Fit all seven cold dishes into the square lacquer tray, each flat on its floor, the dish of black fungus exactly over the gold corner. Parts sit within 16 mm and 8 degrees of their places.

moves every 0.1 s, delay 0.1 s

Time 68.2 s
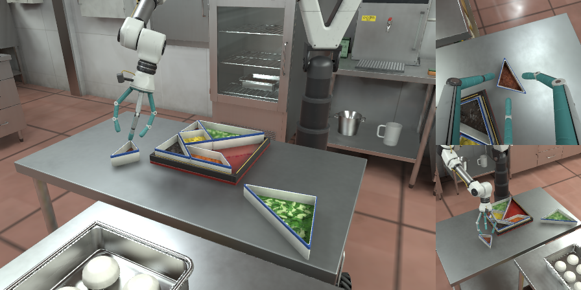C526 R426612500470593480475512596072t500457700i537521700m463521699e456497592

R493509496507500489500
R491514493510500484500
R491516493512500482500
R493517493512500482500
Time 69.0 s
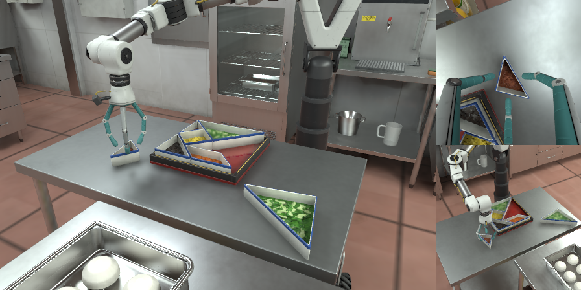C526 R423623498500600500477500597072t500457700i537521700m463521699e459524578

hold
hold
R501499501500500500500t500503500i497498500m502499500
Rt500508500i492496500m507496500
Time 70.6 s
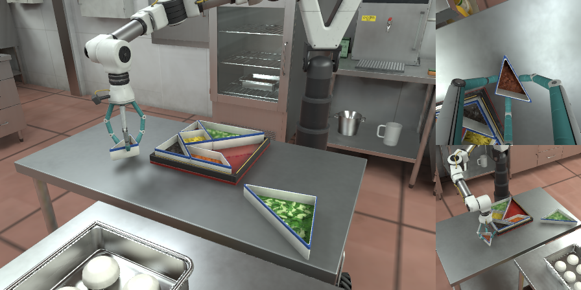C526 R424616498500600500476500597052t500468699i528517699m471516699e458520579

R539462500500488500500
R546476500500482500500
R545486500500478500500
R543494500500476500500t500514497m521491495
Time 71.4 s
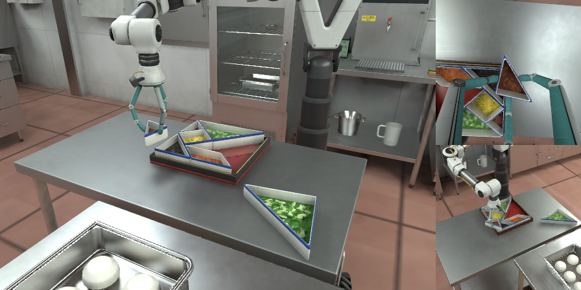C526 R451606498500600500436500577052t500468699i529517699m472517699e456511585

R542498499500476500500
R541498500500476500500
R541498500500476499500
R541498500500476499500
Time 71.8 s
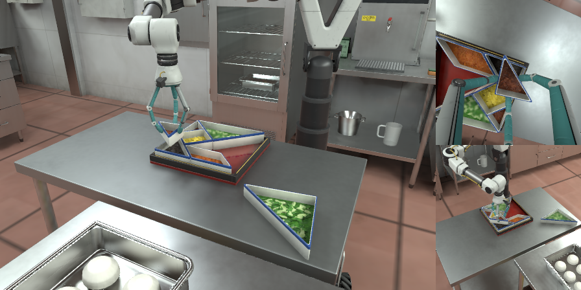C526 R464606497500600500417500556052t500468699i529517699m472517699e456512584

R541498499500476500500
R541498499500476500500
R541498499500475500500
R541499500500475500500
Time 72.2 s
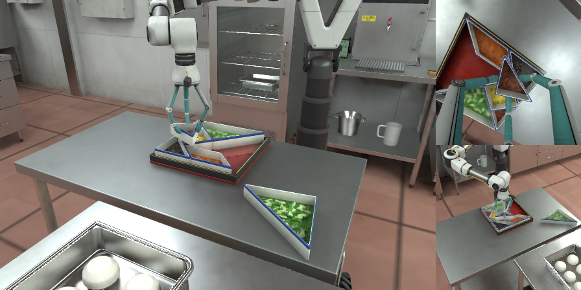C526 R477606497500600499405500531052t500468699i529517699m472517699e457515582

R542499500500476500500
R545500499500477500500
R546501499500479500500
R542505499500484500500
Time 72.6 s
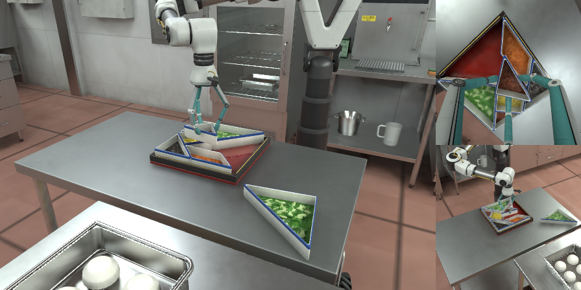C526 R491606497500600499400500505052t500468699i529517699m472517699e458520578

R534509500500490500500
R521508501
R511504501
hold
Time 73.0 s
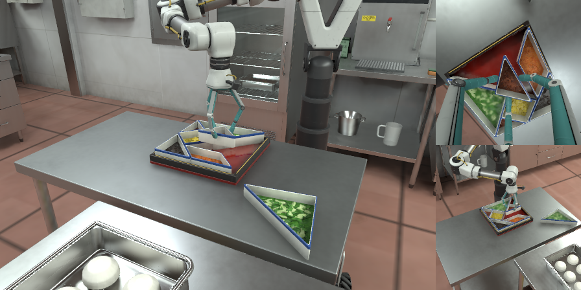C526 R500609497500600500400500496052t500468699i529517699m472517699e460525575

hold
hold
R502502501501500500500
R503507502501500501500
R503513502i478489494
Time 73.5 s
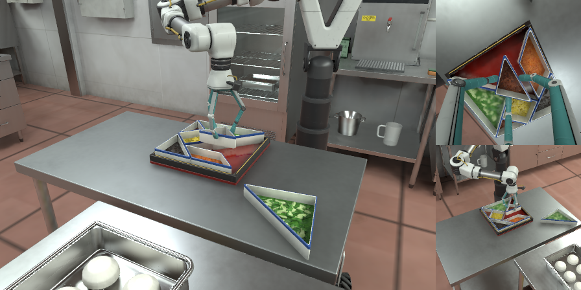C526 R500610497500600500400500496052t500468699i529517699m472517699e460526575

R502517501
R501520501
R501521501
R501520501
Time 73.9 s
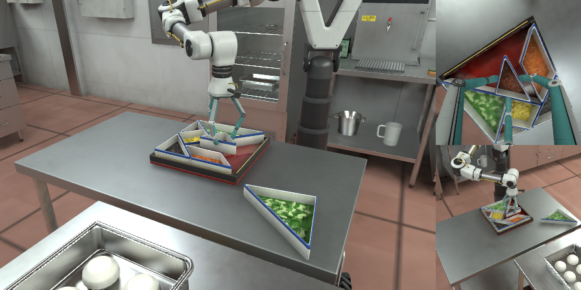C526 R500617497499600501400499496052t500468699i528517699m472517699e461528574

R502517501
R502513501
R502509501t500510498i483491496m516493496
Rt500503499i494497499m505498499
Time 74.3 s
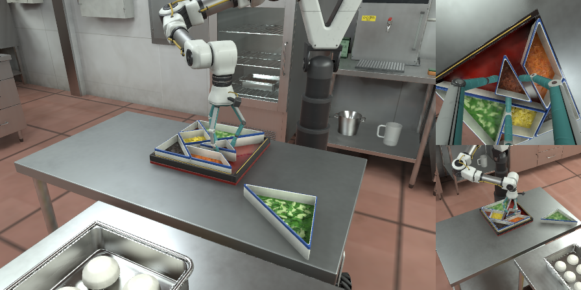C526 R500622497500600501400500496052t500468699i528517699m472517699e462531574

Rt500499500i501500500m499500500
Rt500499500i501501500m499501500
Rt500498500i501501500m499501500
Rt500498500i502501500m498501500
Rt500496500i503502500m496502500
Rt500497500i503502500m496503500
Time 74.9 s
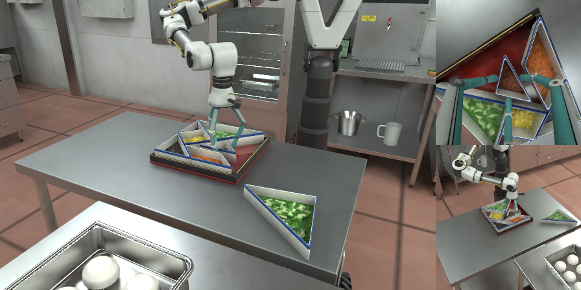C526 R500623497499600501400499496058t500465699i531519699m470517699e462531574

Ri503502500
Ri503502500m495503500
R500498501i503502500m495503501
R500489501i503502500
R502480501500498499500m495502501
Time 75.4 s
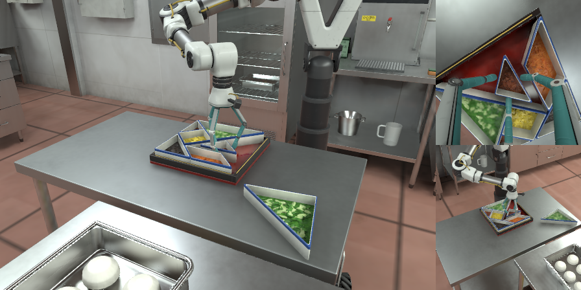C526 R500622497499600501400499496062t500463699i532520699m469519699e461531574

R512478501500492499500i502501500m495502500
R525483501500486499500i499499500m498500500
R542491500500481500500m502499500
R551498500500480500500t500499500
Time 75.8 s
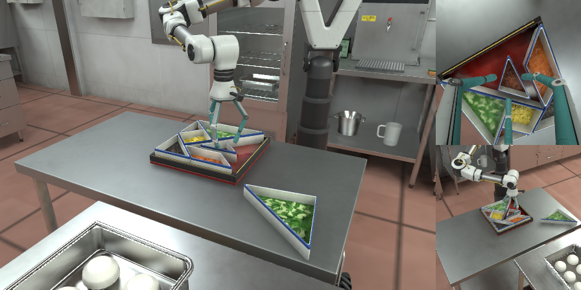C526 R505617497500600500401500486067t500463699i534521699m464521699e462531572

R541506500500484500500t500499501m502499500
R523512500t500499501i500499500
R505515500500496500500
R497513500
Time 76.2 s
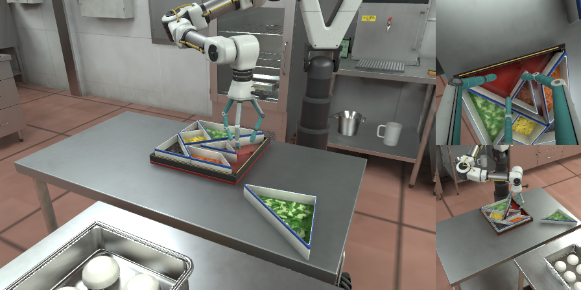C526 R516619497500600501405500470065t500461700i534520699m466520699e465536568

R489508500
R482504500
R477500501
R474499502
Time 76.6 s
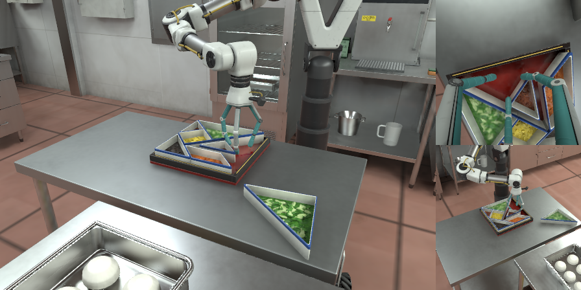C526 R512622497500600501405500469065t500461700i534519699m466520699e464535570

R476498503
R479499503
R486499502
R491499501
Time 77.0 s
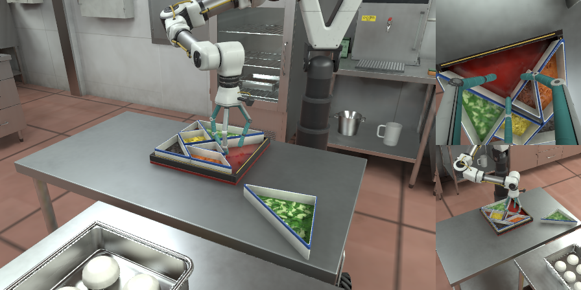C526 R504622497500600501405501469064t500461700i533518699m466519699e462531573

hold
Ri501503501
Ri502504501
R500499500i503505501
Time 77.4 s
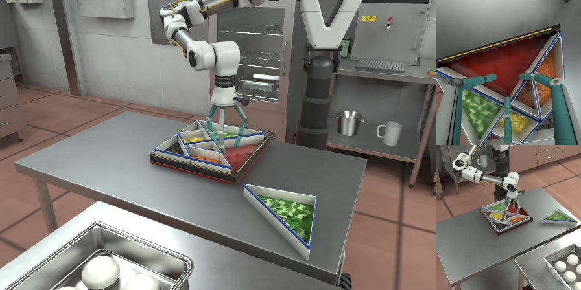C526 R503622497500600501405500469063t500461700i532517699m465518699e462531574

Rm502502501
Ri503506501
R499499500m502502500
R497499500i503507501m502503500
R496499500
R496499500i504507501
R497499500i503505500
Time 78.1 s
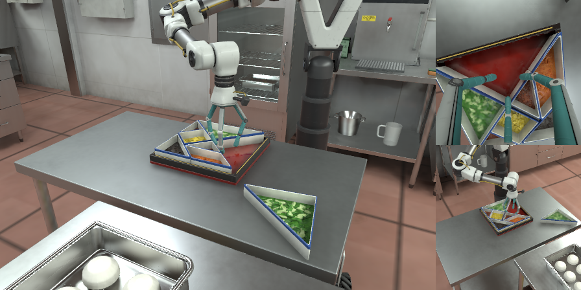C526 R502622498500600500405500469065t500461700i534521700m467521700e461530574

Rm500500499
hold
Ri502503500m499500500
Rm498500500
hold
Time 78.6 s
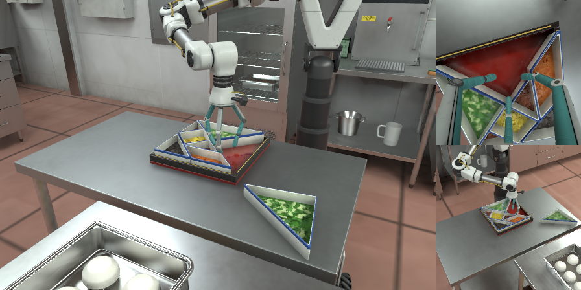C526 R501622498500600501405500469065t500461700i534520700m466519699e461530574

Ri502503499
R502497500
R504493500i501503500
R504483499
R505474497499500501500t500496500i503504501m497502501
R511471483496499502500t500491500i506502500m493504500
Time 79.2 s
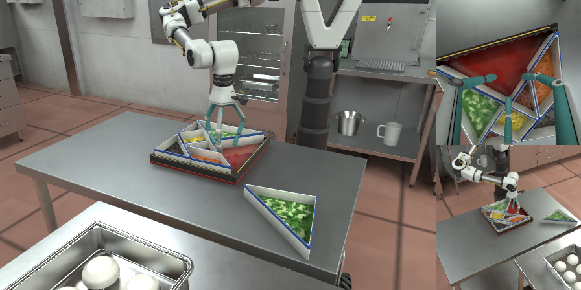C526 R502619497500600500405500469067t500461700i536523699m466520699e461529574

R520476467492499504500t500486500i510504500m488507500
R528484453488498505500t500484500i513505500m486508500
R531491445484497506500t500483500i515507500m485509500
R532496443482496506500t500483500i515508500m485509500
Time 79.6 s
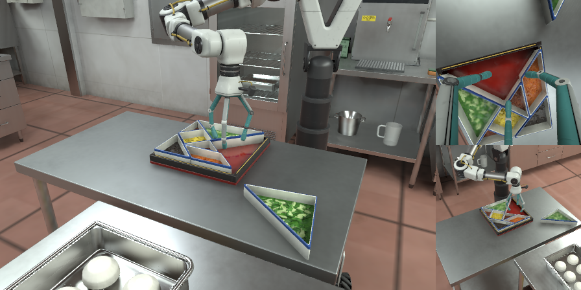C526 R507612486496600491405494468099t500444700i548528700m452528700e464534566

R533498443481496506500
R532499442483496504500
R532499441486496502500
R531499440490496500500
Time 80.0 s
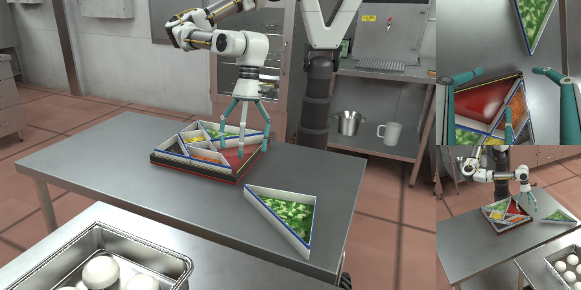C526 R518612465492596472408482466127t500430700i560535700m439535700e471542555

R531499440494496500500
R531498439496496499500
R531498439497496499500
R530498440497496499500
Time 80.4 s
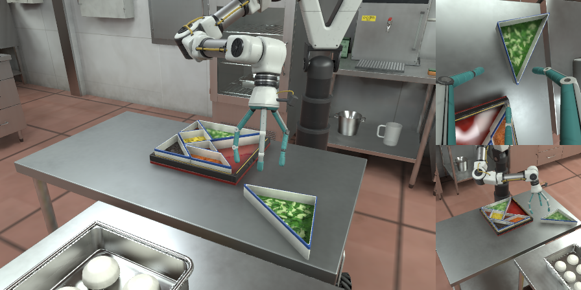C526 R528612444494593465409480463127t500430700i560535700m439535700e482547540

R529498443497497499500
R526498451
R521499460498499499500
R513499475
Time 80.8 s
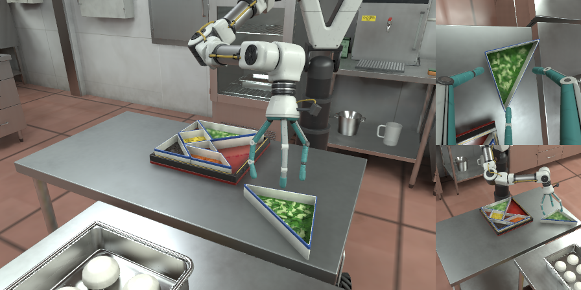C526 R537612426496593463410481461127t500430700i560535700m439535700e494548527

hold
hold
R501498501
hold
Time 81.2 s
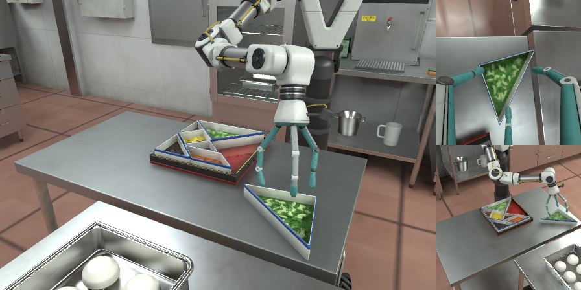C526 R539612421497593462410481461127t500430700i560535700m439535700e496548525

hold
R501504496507500500500
R501509491514499499500
R501513487520499498500
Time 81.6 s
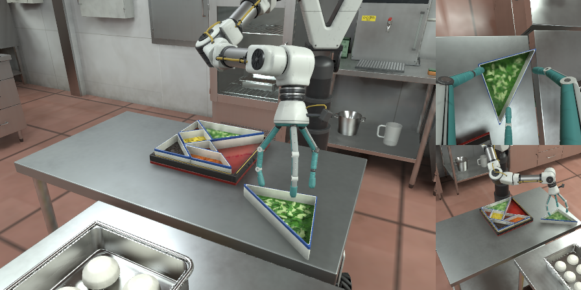C526 R539613420497595468410483460127t500430700i560535700m439535700e499547522

R501515487523499498500
R501516489523500498500
R501518492521500498500
R502521496514500499500
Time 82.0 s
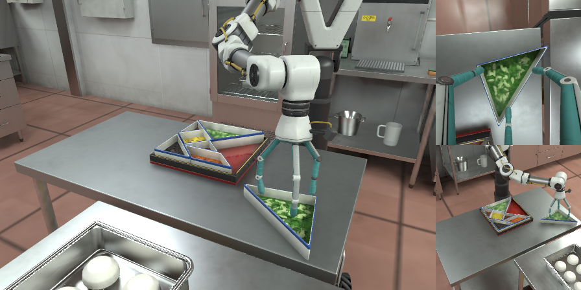C526 R540619417500600493410497456127t500430700i560535700m439535700e515541508

R501522500t500497500i503502500m497502500
R500517502t500491500i508505500m492504500
Rt500488500i511507500m489506500
R501504502t500488500
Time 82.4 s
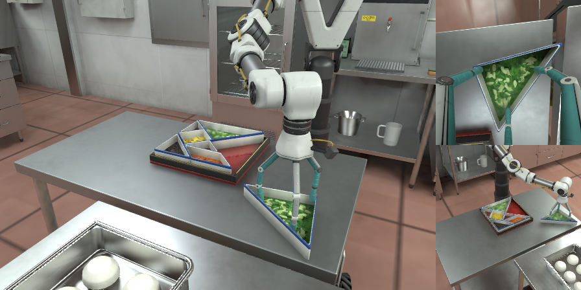C526 R540625417500600499410500456138t500426701i567537700m433536700e521539505

R501502502t500487498i507506499m493507499
R501503502t500486497i506507498m494508498
R501501502t500484496i506508498m494510498
R501494502t500482496i506509498m493511498
R501483502t500480496i506510498m493512498
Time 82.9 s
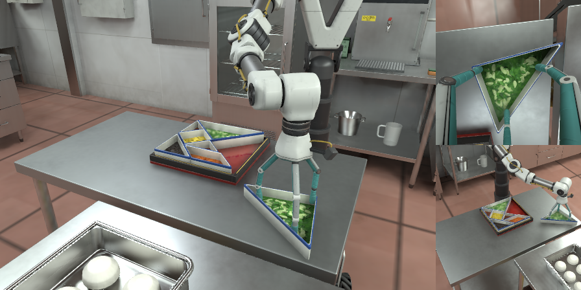C526 R540626417501600499410500456142t500426701i570536701m430536701e521539505

R500466504t500479495i507511497m493513497
R499451508500502500500t500478494i507513497m492514496e482492504
R495452519500510500500t500476493i507515496m492516496
R493460528500519500500t500475493i507516496m491517496
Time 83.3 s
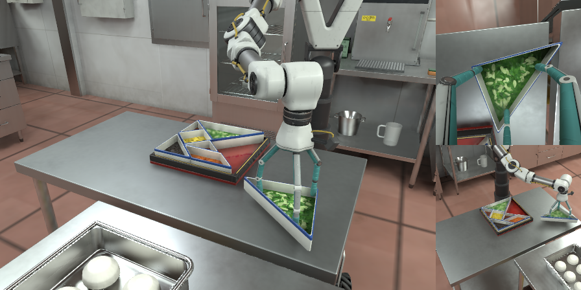C526 R539616419500600499410500457142t500425702i570536701m430536701e515538507

R491474531500527500500t500473492i508517496m491518495
R492484528500531500500t500471492i508518496m490519495
R493491524501533500500i509519495m490520494
R494494522501534500500i509520495m489521494
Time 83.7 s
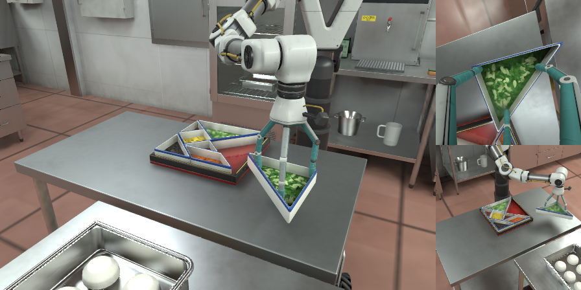C526 R536608428500600499401500486142t500425702i570536701m430536701e505541514

R495496521501534500500t500470491i510521494m489522493
R495497521500533500500i510522494m488523493
R495497521500533500500i510523494m488524493e490512515
R494498521500533500500i511524493m488525493e491513515
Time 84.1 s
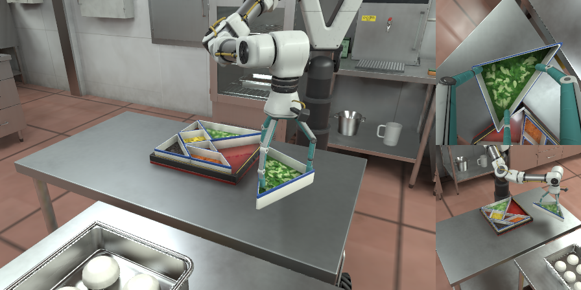C526 R534607434500600499403500524142t500426702i570537700m430536700e501544519

R495498520500534500500m487526493
R494498520500534500500i512524493m487526492
R495498521500533500500i512525493m486526492
R495497521500533500500i513525493m486527492
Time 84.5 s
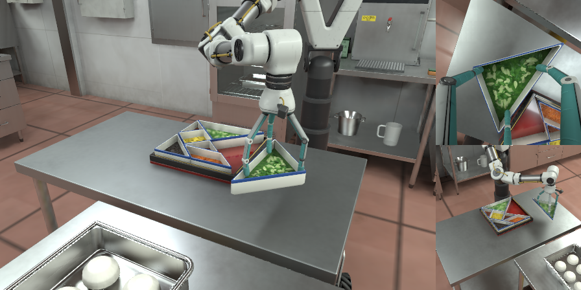C526 R531607441500600499419500559142t500428702i570539700m430538700e498548524

R494498521501533500500i513525492e486501514
R494498521501533500500t500467491i514525492m485527491
R494498520501533500500i514525492m485527491
R495498520500533500500m484527491e487501514
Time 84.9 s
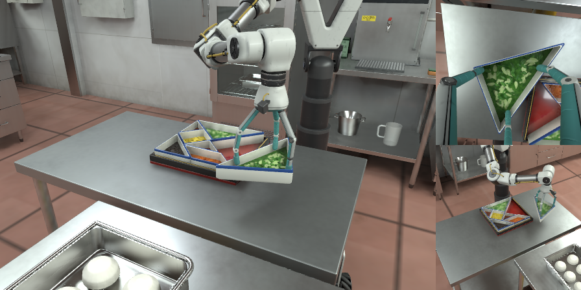C526 R529607447500600500447500585142t500429702i570540700m430540700e493549529

R495498521500534500500i515525492e485498514
R495497521500534500500i515525491m484527490
R495497521500534500500m485526490
R495498520501533500500
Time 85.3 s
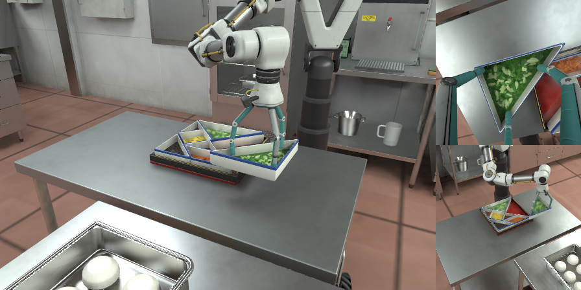C526 R527607454500600500483500599145t500431702i572541700m427542700e489549534

R495498520501533500500i514525491e488499515
R495498520501533500500e486497515
R495498521500533500500m489524492
R494498521500533500500i514525491
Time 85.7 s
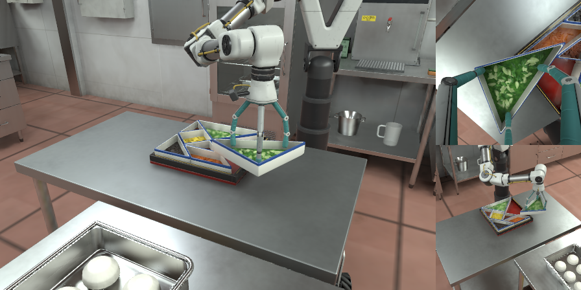C526 R525607460500600500521500598146t500431702i572541700m426543699e485550539

R494498521500533500500e487496517
R494497520500534500500m490524493e486494517
R495498520500534500500i514526491m490523493e487495517
R495498521501534500500m491523493
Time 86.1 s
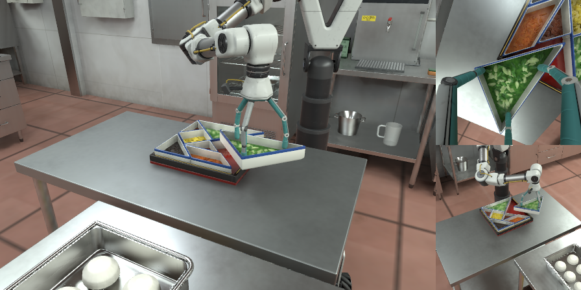C526 R522607467500600500556500583146t500431702i572541700m426543699e480549545

R495498521501533500500
R495498521501533500500i515526490m492523493
R495498520500533500500m492522493
R495498520500533500500
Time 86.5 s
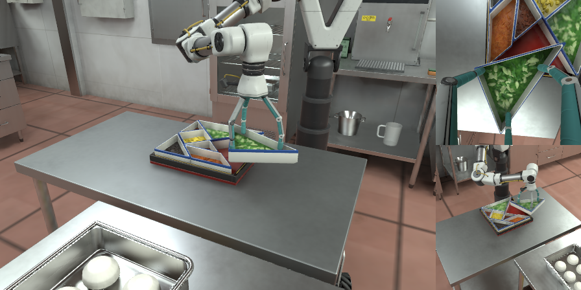C526 R520607473500600501583500555146t500431702i572541700m426543699e478550551

R494497520500533500500m493522493e488494519
R495498521500533500500m493521493e486491519
R494498521500534500500
R495498521500534500500i514527490m494521494
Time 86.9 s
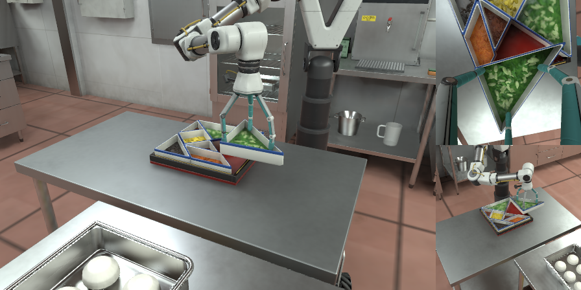C526 R518607480500600500598500520145t500431702i572541700m426543699e474548557

R495497521500533500500
R494498522500533500500
R493499526500533500500m495520495
R492500528500531500500i515527490
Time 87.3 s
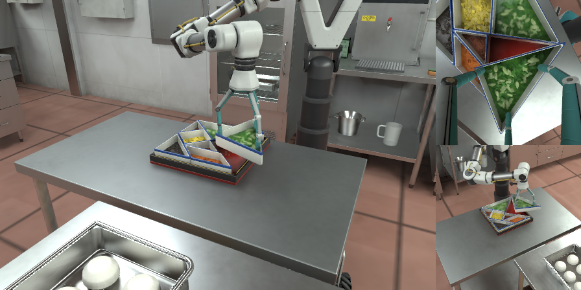C526 R516607486500600500598500482145t500431702i572541699m426543699e471547564

R494499522500522500500
R498499513501512499500m496519496
Ri515528490
Rm497519496
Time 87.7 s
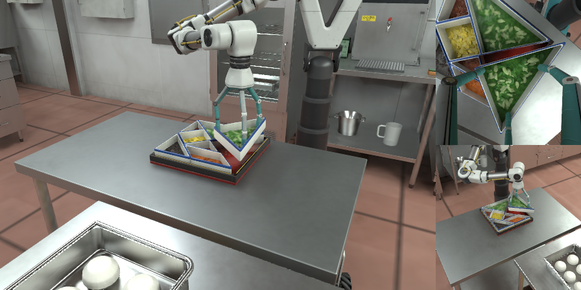C526 R513607493501600500591499459145t500431702i572541699m426543699e469546569

R501498500500500500500
hold
R500500505500501501500m498518496
R497505513500504500500
R496507516500505500500m499518497
